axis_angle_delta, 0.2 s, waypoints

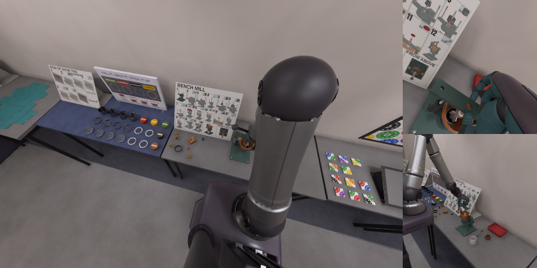R 446 17 1042, -2 0 -100, 99 -16 -2, 11, tips 17 28 106, 18 65 108, 6 44 64, -10 43 57, -22 41 52. Base. Camera 8 172 1716, 50 14 -85, 26 -97 0

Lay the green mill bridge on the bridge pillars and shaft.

position: 0.9 -2.0 -0.9; rotation: 0.04 -0.04 1.00 8.0; gripper: 0.0; thumb: 0.0 0.2 -0.1; index: 0.1 -0.4 -0.2; middle: 0.0 0.0 0.0; ring: 0.0 -0.1 0.0; little: 0.0 0.0 0.0
base: 0.0 0.0 0.0
